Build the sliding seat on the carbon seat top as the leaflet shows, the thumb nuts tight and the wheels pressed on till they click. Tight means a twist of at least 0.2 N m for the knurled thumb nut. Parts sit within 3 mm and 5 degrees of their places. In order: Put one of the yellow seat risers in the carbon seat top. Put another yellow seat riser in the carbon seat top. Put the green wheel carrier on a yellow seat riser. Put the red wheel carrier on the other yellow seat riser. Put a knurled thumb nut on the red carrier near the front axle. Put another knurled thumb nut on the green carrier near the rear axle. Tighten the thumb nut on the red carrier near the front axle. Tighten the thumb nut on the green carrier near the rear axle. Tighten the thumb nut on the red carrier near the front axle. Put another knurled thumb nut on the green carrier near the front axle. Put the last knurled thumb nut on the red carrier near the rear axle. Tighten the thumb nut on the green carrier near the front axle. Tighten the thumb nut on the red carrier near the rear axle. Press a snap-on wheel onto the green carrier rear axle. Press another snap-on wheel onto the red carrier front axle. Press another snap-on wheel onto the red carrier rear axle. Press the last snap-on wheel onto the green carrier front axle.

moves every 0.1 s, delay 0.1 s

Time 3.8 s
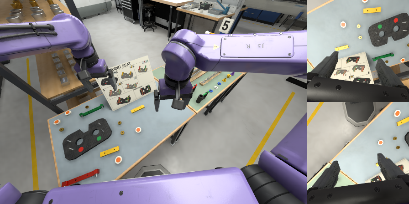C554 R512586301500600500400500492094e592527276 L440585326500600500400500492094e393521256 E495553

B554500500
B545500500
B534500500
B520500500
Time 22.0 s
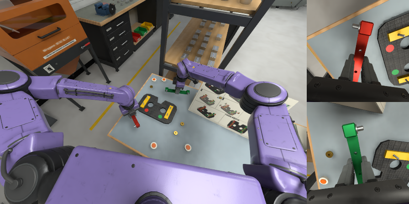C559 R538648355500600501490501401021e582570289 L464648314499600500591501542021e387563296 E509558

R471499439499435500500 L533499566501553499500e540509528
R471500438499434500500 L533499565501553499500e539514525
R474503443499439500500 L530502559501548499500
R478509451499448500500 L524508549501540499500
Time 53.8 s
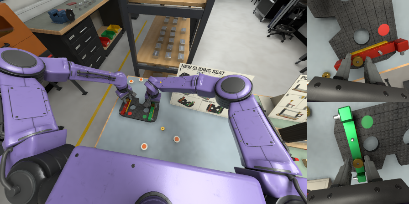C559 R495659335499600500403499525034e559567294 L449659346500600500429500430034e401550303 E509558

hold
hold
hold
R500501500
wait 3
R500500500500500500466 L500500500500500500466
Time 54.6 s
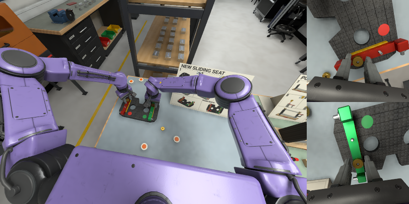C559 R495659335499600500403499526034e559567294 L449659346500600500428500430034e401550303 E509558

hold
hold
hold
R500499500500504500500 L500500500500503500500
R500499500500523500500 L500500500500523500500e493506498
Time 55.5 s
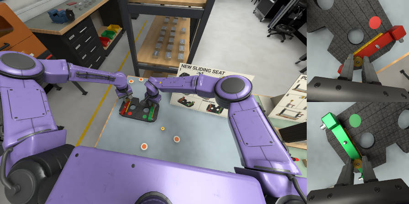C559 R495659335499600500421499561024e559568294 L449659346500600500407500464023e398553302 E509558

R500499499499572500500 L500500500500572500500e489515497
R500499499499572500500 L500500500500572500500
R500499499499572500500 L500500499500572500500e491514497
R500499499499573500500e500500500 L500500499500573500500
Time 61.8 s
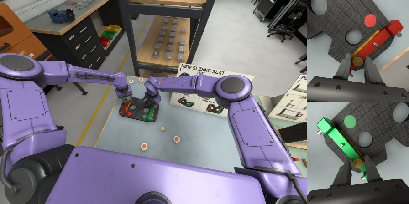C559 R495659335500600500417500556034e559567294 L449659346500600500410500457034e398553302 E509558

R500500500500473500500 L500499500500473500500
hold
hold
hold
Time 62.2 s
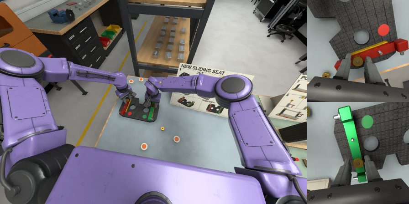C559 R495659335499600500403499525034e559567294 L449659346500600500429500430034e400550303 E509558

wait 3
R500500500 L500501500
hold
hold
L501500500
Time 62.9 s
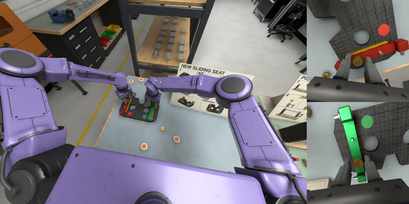C559 R495659335499600500403499525034e559567294 L449659346500600500429500430034e401550303 E509558

hold
R500500500
hold
R500500500500500500466 L500500500500500500466
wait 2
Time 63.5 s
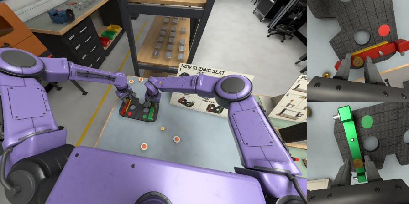C559 R495659335499600500403499525026e559567294 L449659346500600500429500430026e401550303 E509558

hold
R500500500500512500500 L500499500500513500500e493505498
R500500500500534500500 L500500500500535500500
R500500500500555500500 L500500500500555500500
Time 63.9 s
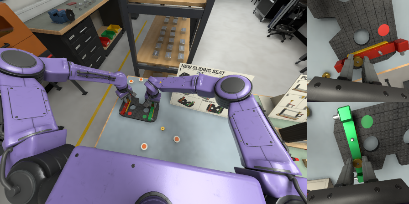C559 R495659335499600500404499528024e559567294 L449659346500600500427500432024e400551303 E509558

R500500500500567500500 L500499500500567500500e488514497
R500500500500571500500 L500499500500570500500
R500500500499572500500 L501499500500572500500e487517496
R500500500499572500500e499500500 L501499500500572500500
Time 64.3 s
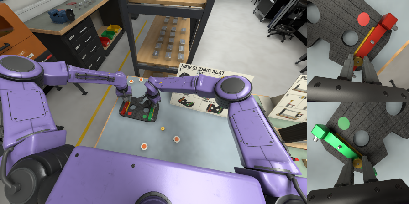C559 R495659335499600500443500582024e559568294 L449659346500600500400500493024e397555302 E509558

R500500499499573500500 L501499499500572500500
R500500499499573500500 L501499499500572500500e492513497
R500500499499573500500 L501499499500573500500
R500500499499572500500 L501499499500573500500
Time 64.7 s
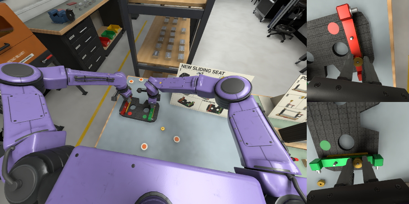C559 R495659335500600500522500597024e559568294 L449659346500600500428500569024e393560301 E509558

R500500499499572500500 L501499499500573500500e495511498
R500500499499572500500 L501499499500572500500
R500500499500573500500 L501499499500572500500e495513498
R500500499500573500500 L501499499500572500500
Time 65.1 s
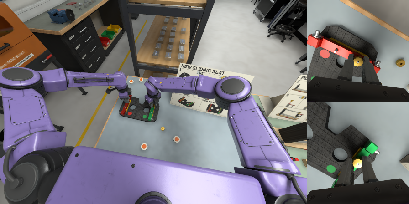C559 R495659335500600500587500549024e559569294 L448659346500600500503500600024e391564300 E509558

R500500499500573500500 L501499499500572500500
R500500499500572500500 L501499499500573500500e498509499
R500500499500572500500 L501499499500573500500
R500500500500572500500e501502500 L501499499500573500500e498510499
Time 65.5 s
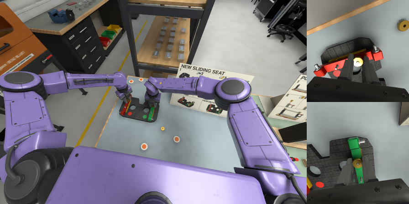C559 R495659335500600500595500469024e560571294 L448659346500600500575500566024e390567299 E509558

R500500500499572500500 L501499499500572500500
R500500500499573500500 L501499499500572500500
R500500500500573500500 L501499499500572500500e497508498
R500500500500573500500 L501499499500573500500
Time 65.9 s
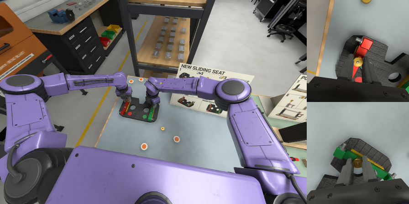C559 R495659335500600500541500409024e561572294 L449659346500600500599500489024e389569298 E509558

R500500500500573500500 L500499499500573500500
R500500500500561500500 L500499499500561500500e497506498
R500500500500539500500 L501499499500539500500
L501499498500519500500
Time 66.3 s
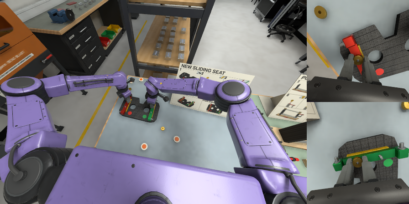C559 R495659335500600500464500407024e562573294 L449659346500600500561500421024e388571298 E509558

hold
hold
hold
L501499498500501500510
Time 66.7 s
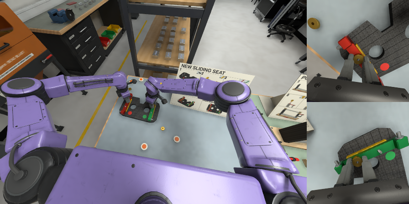C559 R495659335500600500449500414024e562573294 L448659346500600501548501412024e388572298 E509558

hold
hold
L500500500
L500500500500496500500
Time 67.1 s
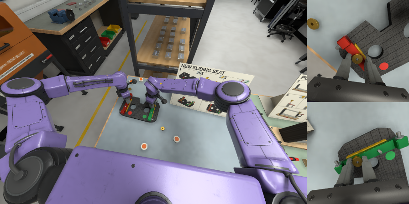C559 R495659335500600500449500414024e561574294 L449658346500600501547501412034e387572298 E509558

L500500500500477500500
L500500500500459500500e501497501
L501500500500461500500
hold
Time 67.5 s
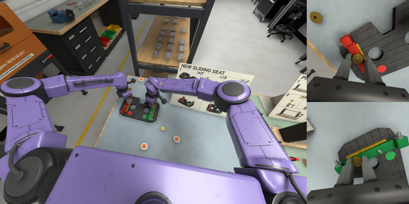C559 R495659335500600500449500414024e562574294 L449658346500600501564501423034e388571298 E509558

L500500500500491500500
hold
hold
hold
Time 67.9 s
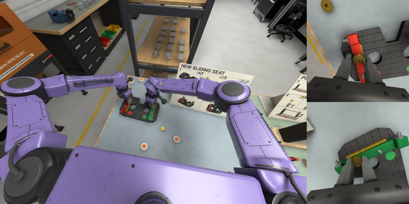C559 R495659335500600500449500414024e562574294 L449659346500600501579501438034e388571298 E509558

L500500500500500500466
hold
hold
hold
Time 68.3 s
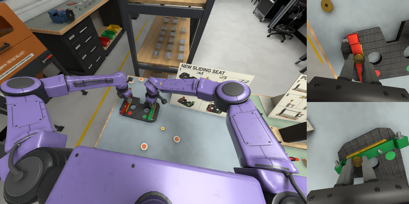C559 R495659335500600500449500414024e562574294 L449659346500600501578501438023e388571298 E509558

L500500500500512500500
L500500500500534500500
L500500500500542500500
L501500500500533500500
hold
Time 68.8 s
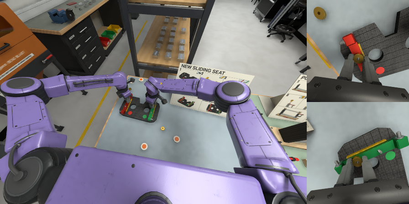C559 R495659335500600500449500414024e562574294 L448659346500600501560501420024e388571298 E509558

hold
hold
L502500498
R500500500500500500518 L502500498499501500518
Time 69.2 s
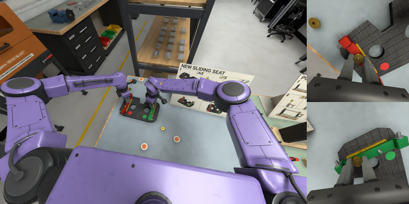C559 R495659335500600500449500414024e562574294 L448659346500600501548501412024e388571298 E509558

hold
hold
hold
R500498500 L500498500
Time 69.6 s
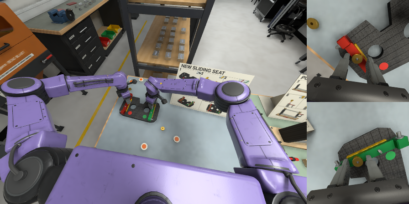C559 R495659335500600500449500414042e561574294 L449659346500600500548500412042e388571298 E509558

R500490500 L500490500e496500497
R501480499500498500500 L500480501501498500500
R502472496500487500500 L500472504501486500500
R503469492500473500500 L500469507500472500500
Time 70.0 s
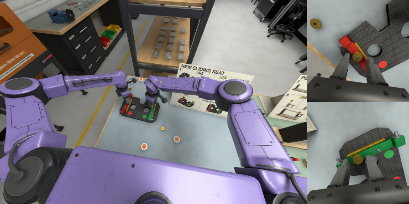C559 R495655335500600500450500413042e562572294 L449655346500600500549501413042e387571297 E509558

R505477489500457500500 L500477511500455500500
R506487486500445500500 L500487514500443500500e508490506
R507496485500437500500 L499496515500436500500e509493507
R507499485500434500500 L499499516500433500500e509494507
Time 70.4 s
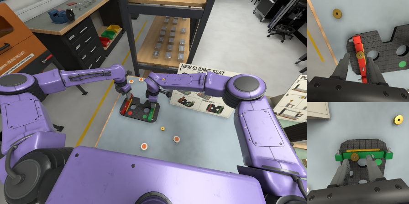C559 R496648331500600500497500400042e565566294 L449648350500600501585501448042e388567298 E509558

R507500484500433500500 L499500516500433500500
R506500484500433500500 L499500516500432500500
R507500483500433500500 L499500517500432500500
R507500483500433500500 L499499517500432500500e512492507
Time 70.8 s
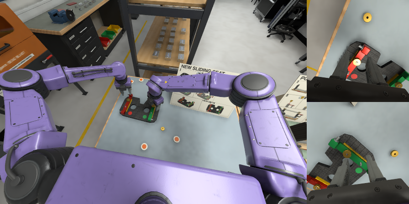C559 R499649325500600500574500433042e569562292 L448649356500600500595500532042e393564301 E509558

R507500484500433500500 L499500516500432500500e512493507
R507500484500433500500 L500499516501432500500e513492507
R507500484500433500500 L500499516501432500500e514490507
R507500483500433499500 L500499517501432500500e516490508
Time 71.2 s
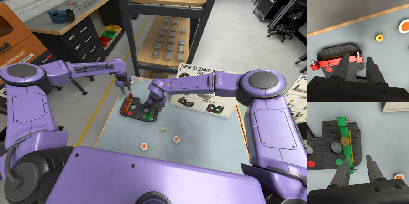C559 R501648321500600500600500494042e572560291 L448648361500600500553500585042e396562303 E509558

R507500483500433500500 L499500517500432500500e516492508
R507500483500433500500 L499500516500432500500e517492508
R507500484500433500500 L499500516500433500500e517492507
R507500484500433500500 L499500516500433500500e518492507
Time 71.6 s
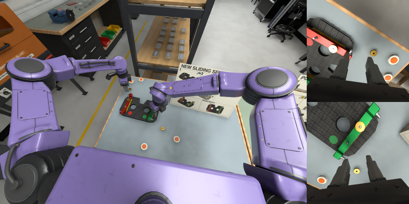C559 R503648315500600500576500565042e574557290 L448648366500600500478500598042e401559305 E509558

R507499484500433500500 L499499516500432500500e519492507
R506500483500433500500 L499499517500432500500e519492506
R507500484500433500500 L499499517500432500500e520494507
R507500484500434500500 L499500517500432500500e521495507
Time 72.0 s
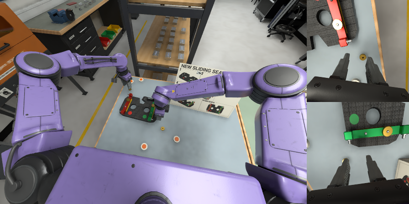C559 R505648310500600500508500600042e576554289 L448648372500600500416500554042e407556308 E509558

R507500483500434500500 L499500516500432500500e521495506
R507500483500433499500 L499501516500433500500e522497506
R507500483500433499500 L500506515501438500500e521502507
R506500484500433499500 L500514514501445500500e520508507
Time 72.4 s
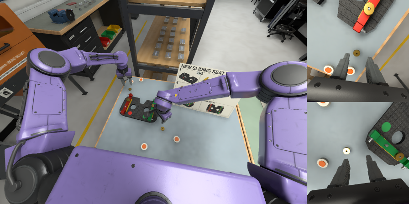C559 R507648304500600501437499578042e577551288 L447648377500600500402500479042e414555310 E509558

R506499484500433500500 L499526509500461500500e517516508
R506501484499434500500 L499534506500477500500e514522508
R507507485499439500500 L500533502e509521506
R506515487500447500500 L500526501e505517504
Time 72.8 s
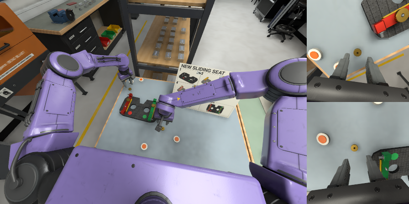C559 R509649298500600500400500504042e578547286 L447658380500600499421500439042e421561313 E509558

R504526490500463500500 L500515500
R502534494500478500500
R501533497
R500526499 L500501500
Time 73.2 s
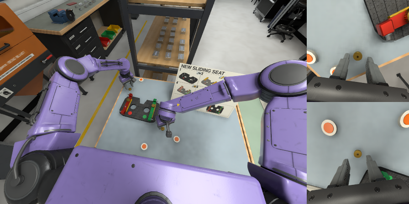C559 R510657296500600500404500471042e577550288 L447662380500600500421500439042e422563313 E509558

R500515500
R500507500
hold
hold
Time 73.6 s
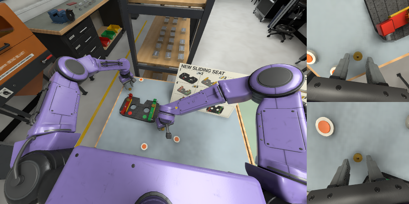C559 R510662296500600500405500470042e575554289 L447663380500600500421500439042e422564313 E509558

hold
R500507499 L500507500
R500514499 L500514500
R500519499 L501518500
R500517500 L501517500
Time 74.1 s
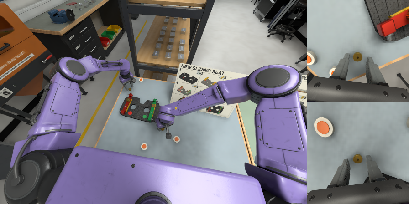C559 R510664296500600500405500470042e575555290 L447664380500600500421500439042e422565314 E509558

R500511500 L501512500
hold
hold
hold
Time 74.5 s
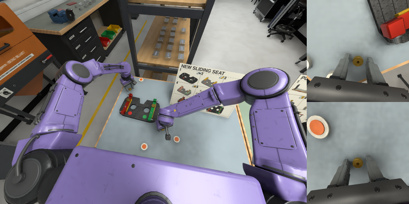C559 R510669296500600500405500470042e573558291 L447669380500600500421500439042e424568314 E509558

R500500500500500500460 L500499500500499501460
R500500500500500500460 L500499500500499500460
R500500500500500500476 L500499500500500500460
L500500500500500500500
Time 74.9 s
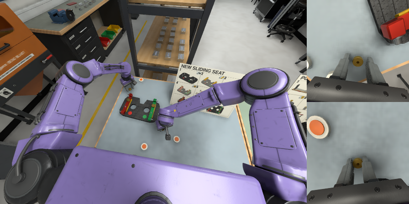C559 R510669296500600500405500470024e573558291 L448669380500600500421500439042e424568314 E509558

hold
L500500500500500500464
hold
hold
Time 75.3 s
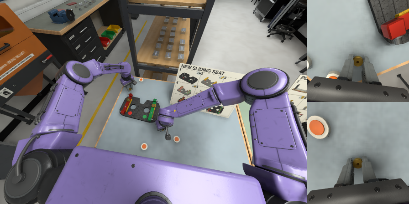C559 R510669296500600500405500470024e573558291 L447669380500600500421500439023e424568314 E509558

R500499500 L500499500
R500490500 L500492500
R500479500 L500482500
R500461500 L500468499
R498449502 L500457497
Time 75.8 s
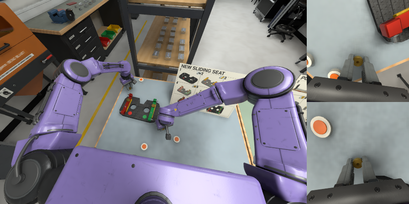C559 R510665296499600500405500470024e574556290 L447666380500600500421500439023e423566313 E509558

R488450515500504499500 L500452486e483460489
R476461531500509499500 L499454473500499500500e477455484
R464477547499514499500 L499469455500498500500e474453479
R457490555500517500500 L498484442499497500500e475456476
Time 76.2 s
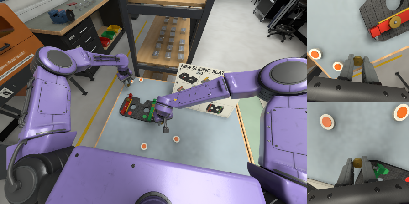C559 R506650302500600500403500475024e575548288 L447650376500600501421501438023e418554311 E509558

R458501553500516501500 L499495433499497500500e478461476
R465509544501514501500 L499499430498497500500e482464475
R478514529 L500500429499497500500e486467476
R489516515 L500501431499497500500e491470477
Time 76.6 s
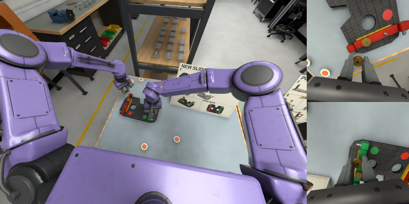C559 R494650318500600499400500493024e563553291 L447648354500600501423501436023e411540302 E509558

R497512506 L500506440e497478484
L500513453499498500500e502488492
L500516471
L499516486
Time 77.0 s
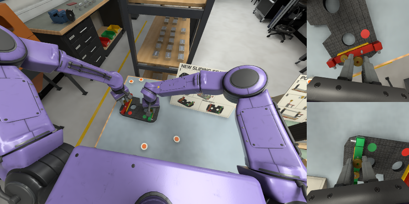C559 R492654321500600500400500495024e559557293 L446651336500600501425501434023e409531297 E509558

R500501500 L500511496
hold
hold
hold
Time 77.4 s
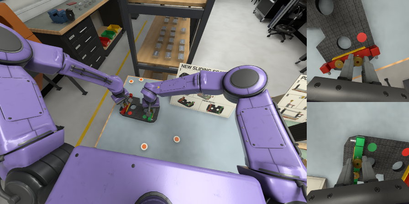C559 R492654321500600500400500495024e559557292 L446654333500600500426500433023e410532298 E509558

hold
hold
R500502500 L499502500
R500504500 L499504500
R500505500500501500500 L499505500
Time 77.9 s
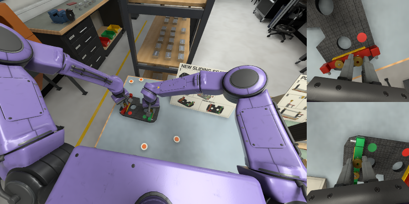C559 R492654321500600500400500495024e559558293 L446654334500600500426500433023e410532298 E509558

R500506500 L499505500
R500507500 L500507500
R500508500 L500508499
hold
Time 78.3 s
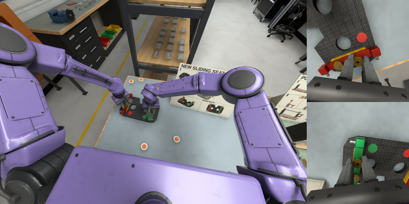C559 R492656321500600500400500495024e559559293 L446656334500600500425500433023e411533299 E509558

L500503500
hold
hold
hold
R500503499 L500502500
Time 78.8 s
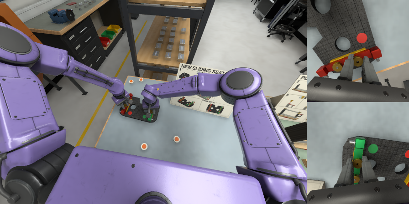C559 R492657321500600500400500495024e558560293 L446658334500600500426500433023e412534300 E509558

R500505499 L500504500
L500504500
R500503500500503501500 L500503500500504500500
R500502500500523501500 L500502500500523500500e489508500
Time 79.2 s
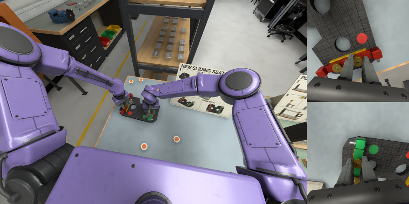C559 R492659321500600500400500496024e558560293 L446659334500600500425500433023e412534300 E509558

R500502500500545500500 L500502500500545500500
R500502500499562500500 L500502500500562500500e473518498
R500502500499570501500 L500502500500570500500e471521497
R501502500500572501500 L500502500500572500500
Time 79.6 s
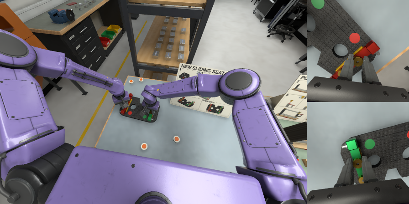C559 R492659321500600500415500552024e559561294 L446659334500600500401500487023e405539300 E509558

R501502500500573501500 L501502500500573500500e474522496
R501502500500573500500 L501502500500573500500
R501502500500573500500e500501500 L501502500500573500500e478521496
R501501500500573500500 L501502500500573500500
